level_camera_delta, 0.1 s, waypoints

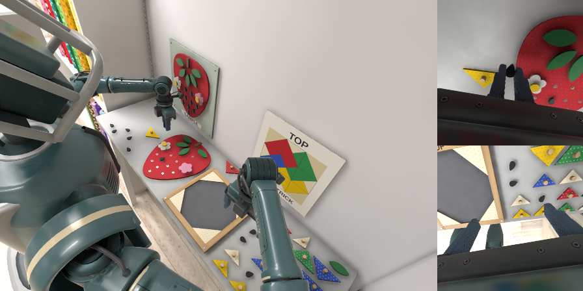R 122 573 301, 0 100 1, 72 0 -69, 110. L -175 677 791, -1 100 1, 56 1 -83, 15. Base. Camera 742, 7 70 71, 100 -9 0

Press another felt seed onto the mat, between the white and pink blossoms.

R500500501500500501500 L509500466499496500497 B499500500
